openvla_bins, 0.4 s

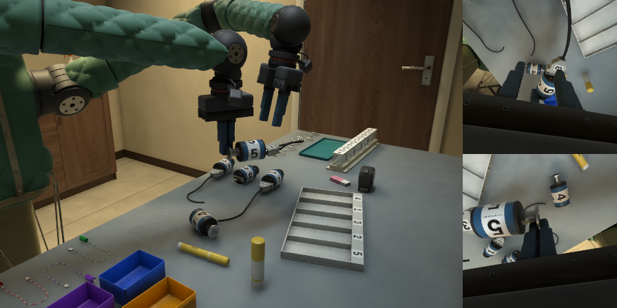R -12 -12 851, 0 94 35, -90 15 -42, 3. L 91 -83 893, -19 95 24, 45 30 -84, 46. Camera 1265, -1 -94 -33

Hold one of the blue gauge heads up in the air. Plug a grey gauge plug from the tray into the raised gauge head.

187 141 93 141 200 150 0 146 119 142 128 128 128 106
